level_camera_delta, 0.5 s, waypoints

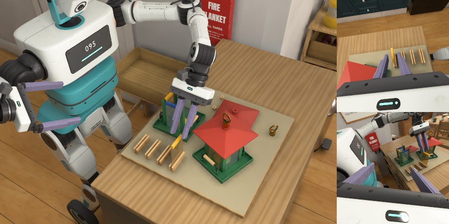R -347 733 782, 71 41 57, 46 33 -82, 128. L -5 849 748, -32 83 -46, -84 -2 54, 31. Base. Camera 1878, -3 71 70, 100 5 0

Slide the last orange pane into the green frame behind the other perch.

L490525484 B500500500
